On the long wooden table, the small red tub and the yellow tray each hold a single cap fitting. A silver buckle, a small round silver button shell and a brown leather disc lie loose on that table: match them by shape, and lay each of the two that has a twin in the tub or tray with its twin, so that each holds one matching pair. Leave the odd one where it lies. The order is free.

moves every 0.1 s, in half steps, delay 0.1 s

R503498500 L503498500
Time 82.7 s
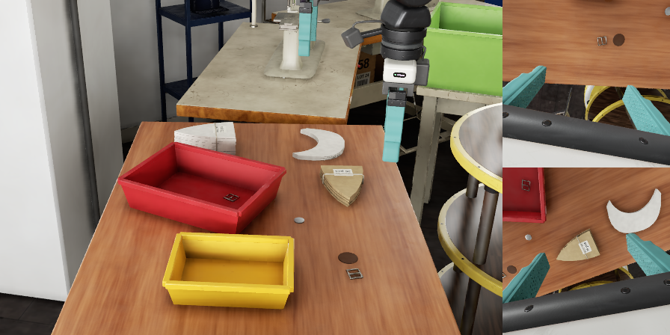C527 R535614625500600500520500598110e621524632 L561619506500600500520500598110e638512525

L499506508
L492518520500500500492
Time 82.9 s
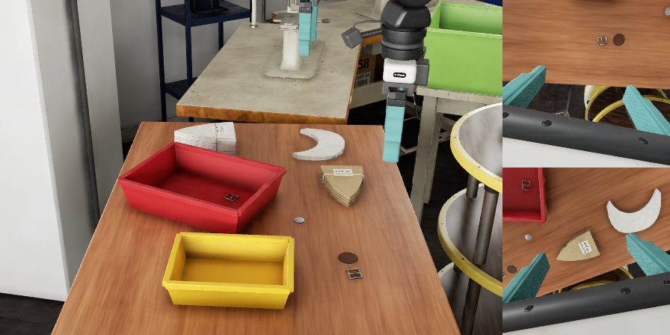C527 R535614625500600500520500598110e620524632 L560620506500600500520500598110e637512525

L484534536
L477550554500500500485
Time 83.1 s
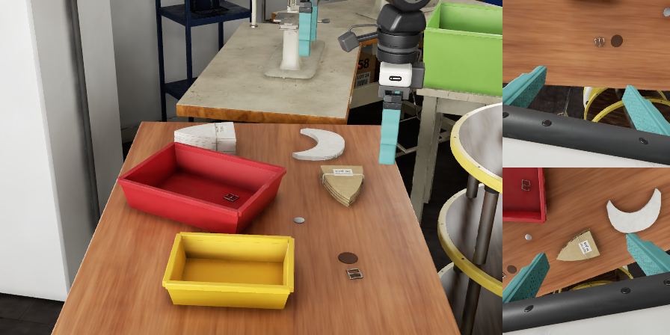C527 R535614625500600500520500598110e620524632 L558624510500600500520500598102e634513525

L472560564
L469566569500500503492
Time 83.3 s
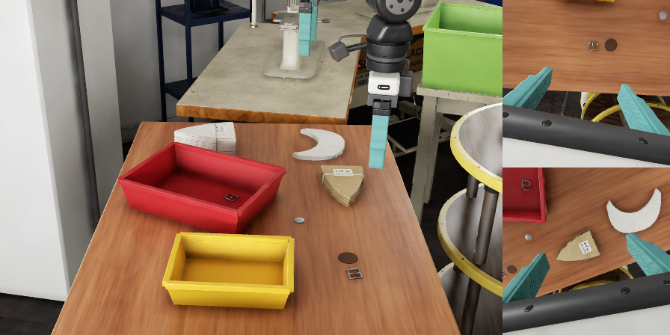C527 R535614625500600500520500598110e620524632 L555631517501600500520500598094e629514525

L467568571
L467568571500500500492
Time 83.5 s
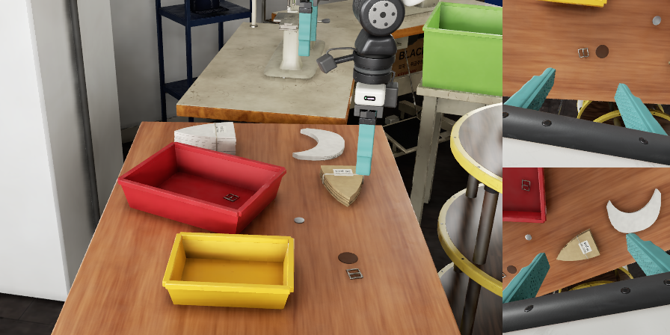C527 R535614625500600500520500598110e621524632 L551638525500600500520500598086e622517526

L469566569
L469566569501500502491
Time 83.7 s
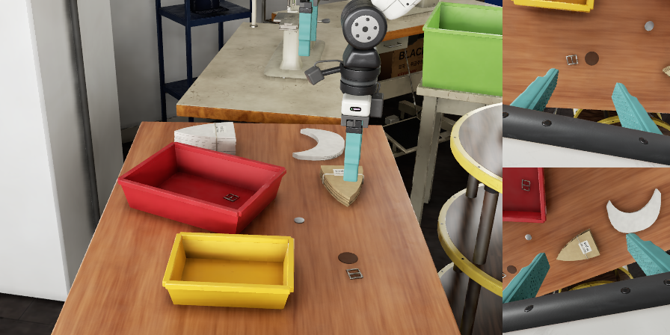C527 R535614625500600500520500598110e621524632 L547646533501600500520500598078e614520528

L469568569
L467568571501500502492
